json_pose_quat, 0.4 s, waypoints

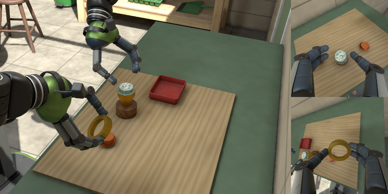R 603 -118 164, 47 48 -74, 33 -87 -35, 49, tips 0 -35 145, 12 30 146, -12 32 147. L 519 113 141, 70 -16 -70, -40 -90 -20, 54, tips 0 36 145, 12 -35 147, -12 -35 147. Camera 934 -537 622, -38 72 -59, 87 49 4
{"right": {"position": [0.603, -0.118, 0.164], "rotation": [0.223, -0.926, -0.113, -0.282], "gripper": 0.049, "thumb": [0.000, -0.035, 0.145], "index": [0.012, 0.030, 0.146], "middle": [-0.012, 0.032, 0.147]}, "left": {"position": [0.519, 0.113, 0.141], "rotation": [0.011, -0.892, 0.228, -0.390], "gripper": 0.054, "thumb": [0.000, 0.036, 0.145], "index": [0.012, -0.035, 0.147], "middle": [-0.012, -0.035, 0.147]}}

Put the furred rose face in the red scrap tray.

{"right": {"position": [0.605, -0.117, 0.163], "rotation": [0.223, -0.926, -0.113, -0.281], "gripper": 0.035, "thumb": [0.000, -0.020, 0.142], "index": [0.012, 0.018, 0.144], "middle": [-0.012, 0.017, 0.144]}, "left": {"position": [0.522, 0.112, 0.121], "rotation": [0.010, -0.892, 0.228, -0.390], "thumb": [0.000, 0.037, 0.145]}}
